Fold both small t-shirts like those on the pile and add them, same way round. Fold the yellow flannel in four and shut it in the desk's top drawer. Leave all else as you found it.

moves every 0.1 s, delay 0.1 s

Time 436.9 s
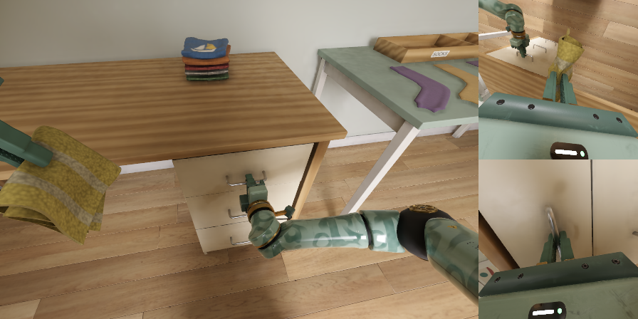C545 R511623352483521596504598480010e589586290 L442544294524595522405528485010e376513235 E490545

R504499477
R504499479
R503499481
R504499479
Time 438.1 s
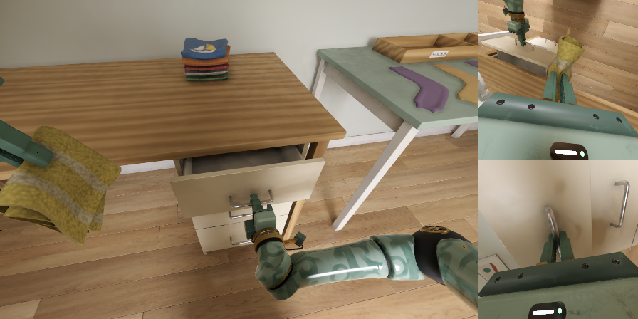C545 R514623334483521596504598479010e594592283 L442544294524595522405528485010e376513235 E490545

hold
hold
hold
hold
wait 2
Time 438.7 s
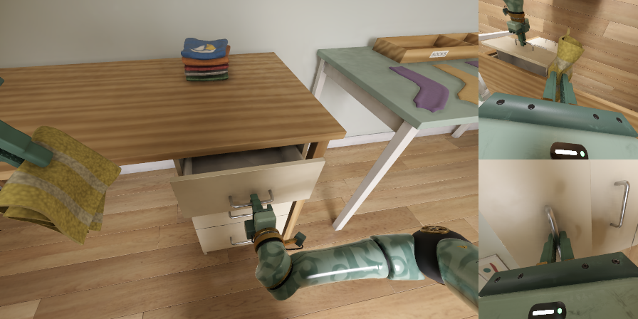C545 R514623334483521596504598479010e594592283 L442544294524595522405528485010e376513235 E490545

R502499487
R504499475
R505499468
R505499469e505507487
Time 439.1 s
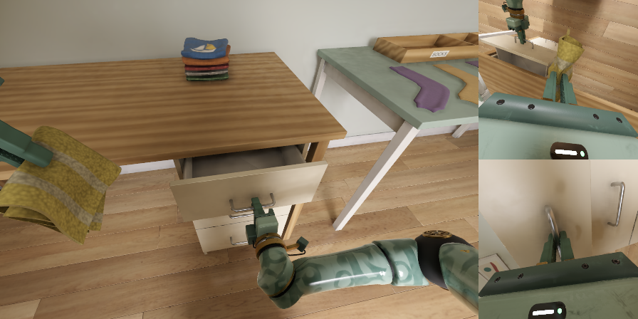C545 R515623329483521596504598479010e595593280 L442544294524595522405528485010e376513235 E490545

R504499471e504506489
R504499472
R504499473
R504499474
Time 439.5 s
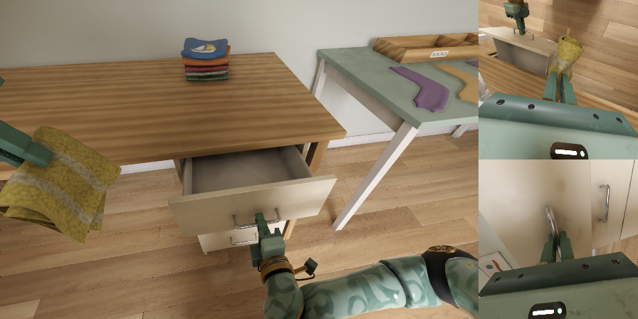C545 R517623317483521596504598479010e597596275 L442544294524595522405528485010e376513235 E490545

R504499475
R503499476
R503499478e502505491
R503499479e501504492
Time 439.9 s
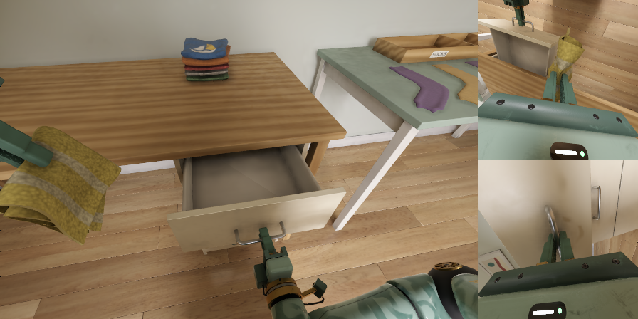C545 R519623307483521596504598480010e599599269 L442544294524595522405528485010e376513235 E490545

R503499480
R502499480
R502499482
R502499483
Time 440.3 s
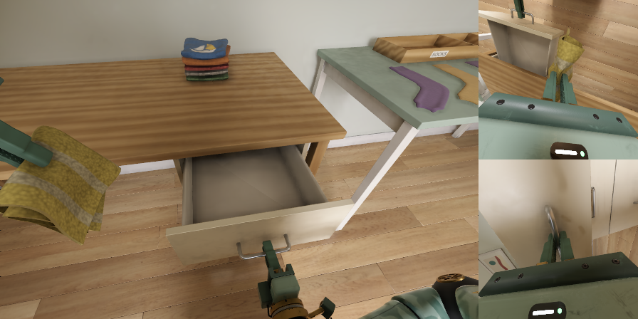C545 R521623299483521596504598480010e600601265 L442544294524595522405528485010e376513235 E490545

R502499483
R502499484
R501499485
R501499487
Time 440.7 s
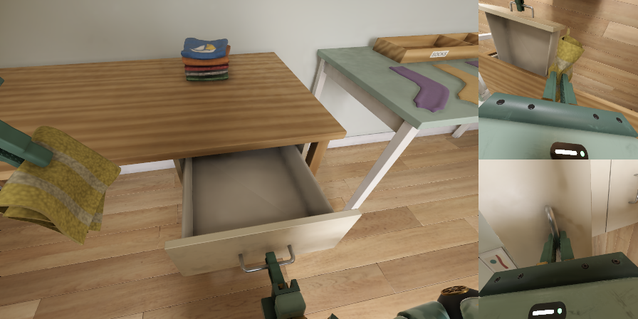C545 R522623292483521596504598480010e600603261 L442544294524595522405528485010e376513235 E490545

R500499491
hold
hold
hold
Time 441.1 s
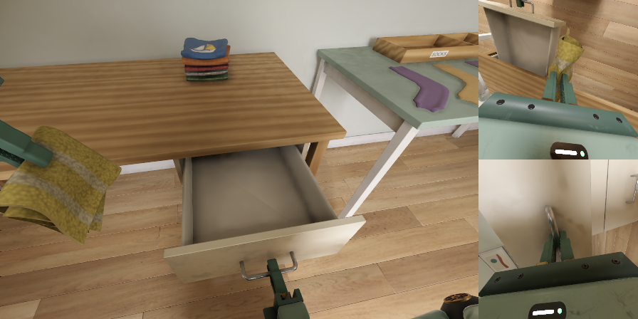C545 R522623289483521596504598480010e601603258 L442544294524595522405528485010e376513235 E490545

hold
L514501508499500500500
L528502517498500500500
L535503521498501500500
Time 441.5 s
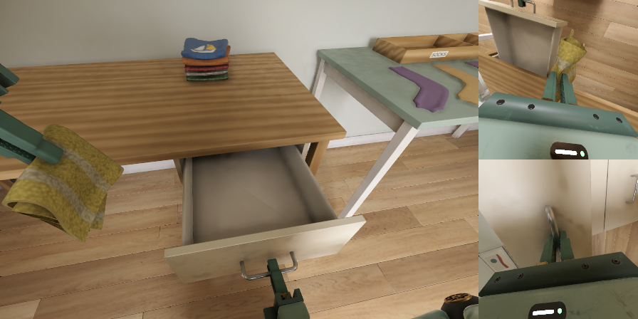C545 R523623289483521596504598480010e601603259 L446545296524595521405527484010e378513238 E490545

L533504520498501499500
R499499499 L533505519498500499500
L533506519498500499500
L534507519498501499500
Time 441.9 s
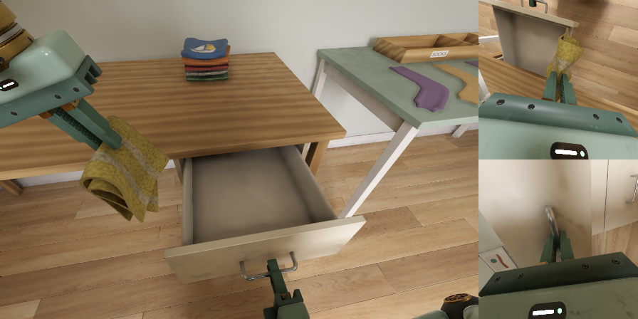C545 R522623289483521596504598480010e601603258 L461547305525596516405527484010e387508252 E490545

L533507518
L533507516499500500500
L533508515498500499500
L533509514498500499500
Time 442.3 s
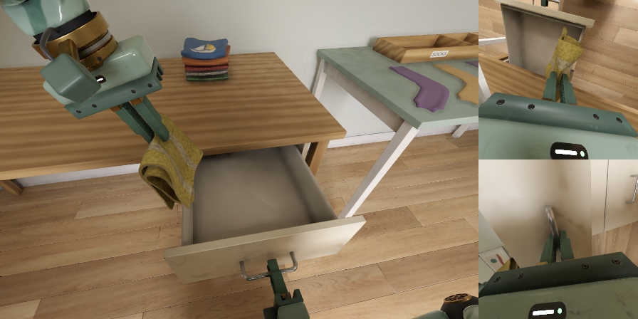C545 R522623289483521596504598480010e601603258 L475550313525596513405527484010e399507265 E490545

L533510513499500499500
L534511513500500498500
L535511513500501498500
L536513514500501498500
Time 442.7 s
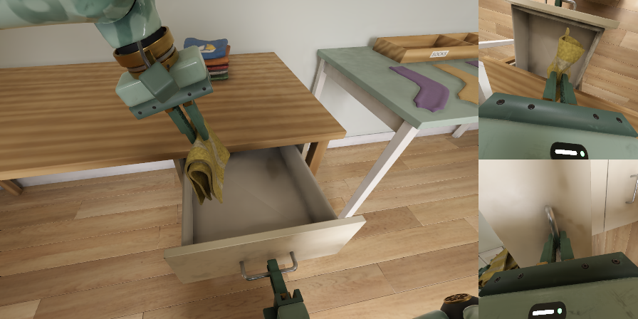C545 R522623289483521596504598480010e601603258 L490555319527596511406528483010e411508274 E490545

L536514513500500498500
L535515512500500498500
L535516512500500498500
L533517511500500498500
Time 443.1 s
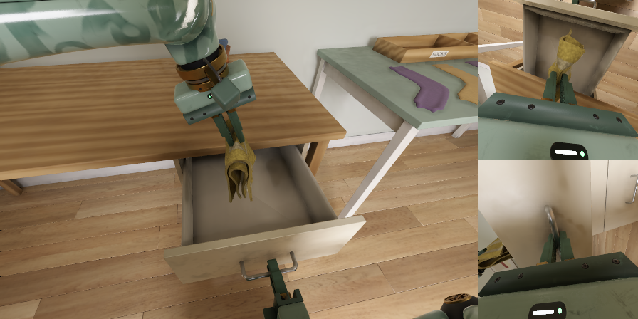C545 R522623289483521596504598480010e601603258 L505562324529595509406530484010e424512282 E490545

L532517510500500498500
L529517509501500498500
L527518508500500498500
L524519507500500498500
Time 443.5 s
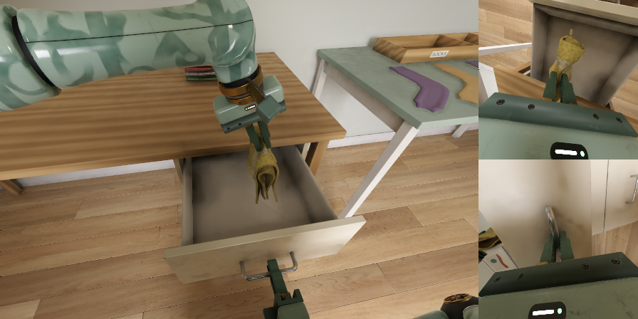C545 R522623289483521596504598480010e601603258 L519570329531595508407532483010e437518286 E490545

L520519506500500498500
L517519505500500498500
L515519503
L514520503501500499500
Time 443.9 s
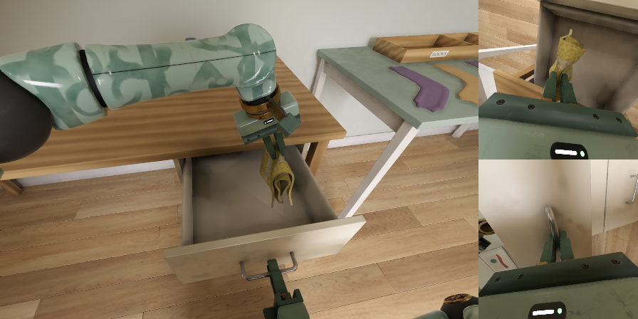C545 R522623289483521596504598480010e601603258 L527578331533594507408534483010e446524288 E490545

L513521502501501498500
L512521502
L511521502500500499500e512512500
L509522502500500499500e511512500
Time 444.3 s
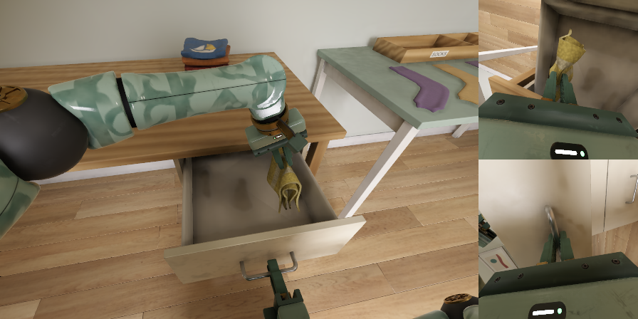C545 R522623289483521596504598480010e601603258 L533588332535593507408536484010e451531289 E490545

L508523501500500499500
L506524501500500498500
L504523500
L501514500
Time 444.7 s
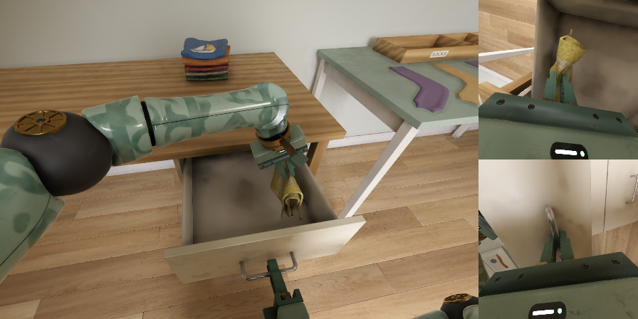C545 R522623289483521596504598480010e601603258 L536598333537593507409537484010e456537289 E490545

hold
hold
hold
hold
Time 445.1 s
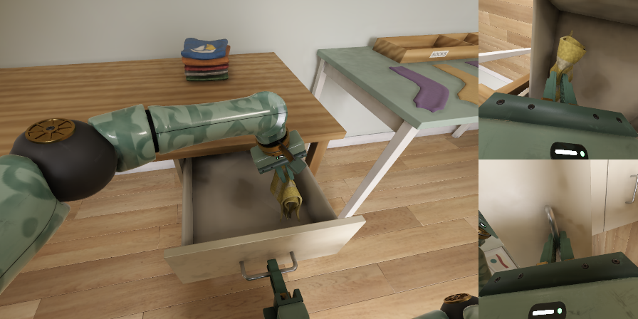C545 R522623289483521596504598480010e601603258 L536601333537593507409537484010e456540289 E490545

hold
hold
hold
hold
